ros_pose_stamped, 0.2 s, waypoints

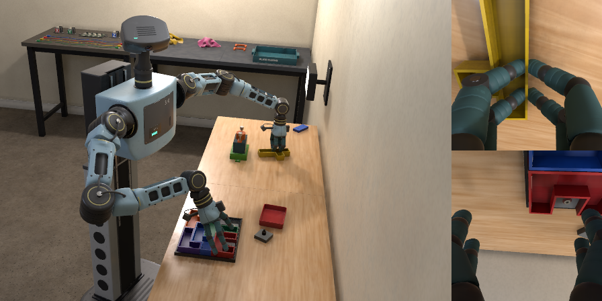R 470 -182 88, 50 6 -87, -28 96 -9, 112, tips 19 -66 131, 19 66 131, -19 66 131, -19 -66 131. L 367 654 27, 0 0 -100, -56 83 1, 0, tips 19 6 130, 19 -6 131, -19 -6 130, -19 6 130. Base. Camera 962 -1339 1034, -36 82 -45, 91 42 5
right_pose: {position: {x: 0.4698, y: -0.1825, z: 0.0883}, orientation: {x: -0.147, y: 0.955, z: -0.007, w: 0.259}}
right_gripper: {position: 0.1117}
right_thumb: {thumb_x: 0.0188, thumb_y: -0.0659, thumb_z: 0.1309}
right_index: {index_x: 0.0186, index_y: 0.0659, index_z: 0.1309}
right_middle: {middle_x: -0.0186, middle_y: 0.0659, middle_z: 0.1311}
right_ring: {ring_x: -0.0186, ring_y: -0.0659, ring_z: 0.1309}
left_pose: {position: {x: 0.3669, y: 0.6540, z: 0.0268}, orientation: {x: 0.295, y: -0.955, z: -0.002, w: 0.002}}
left_gripper: {position: 0.0000}
left_thumb: {thumb_x: 0.0189, thumb_y: 0.0059, thumb_z: 0.1298}
left_index: {index_x: 0.0186, index_y: -0.0063, index_z: 0.1307}
left_middle: {middle_x: -0.0186, middle_y: -0.0063, middle_z: 0.1300}
left_ring: {ring_x: -0.0186, ring_y: 0.0061, ring_z: 0.1301}
base: {forward: 0.0000, left: 0.0000, turn_left: 0.000}

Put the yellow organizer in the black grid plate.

right_pose: {position: {x: 0.4698, y: -0.1825, z: 0.0882}, orientation: {x: -0.147, y: 0.955, z: -0.006, w: 0.258}}
right_thumb: {thumb_x: 0.0188, thumb_y: -0.0659, thumb_z: 0.1310}
right_index: {index_x: 0.0186, index_y: 0.0665, index_z: 0.1311}
right_middle: {middle_x: -0.0186, middle_y: 0.0658, middle_z: 0.1312}
right_ring: {ring_x: -0.0186, ring_y: -0.0653, ring_z: 0.1311}
left_pose: {position: {x: 0.3666, y: 0.6543, z: 0.0346}, orientation: {x: 0.295, y: -0.955, z: -0.002, w: 0.002}}
left_thumb: {thumb_x: 0.0188, thumb_y: -0.0176, thumb_z: 0.1141}
left_index: {index_x: 0.0186, index_y: 0.0313, index_z: 0.1005}
left_middle: {middle_x: -0.0186, middle_y: 0.0285, middle_z: 0.1030}
left_ring: {ring_x: -0.0186, ring_y: -0.0289, ring_z: 0.1027}
base: {forward: -0.0001, left: -0.0001, turn_left: 0.000}
